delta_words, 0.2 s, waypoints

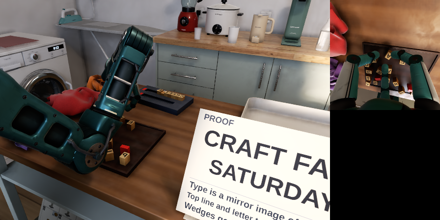R -136 340 652, -12 98 15, 62 19 -76, 33, tips 0 -24 153, 22 13 152, -21 12 152. Base. Camera 406, 1 47 88, 100 -2 0

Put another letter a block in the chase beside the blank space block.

R left 1 down 18 away 2 tipright 1 close 1t500500500i500500500m500500500 B500500500
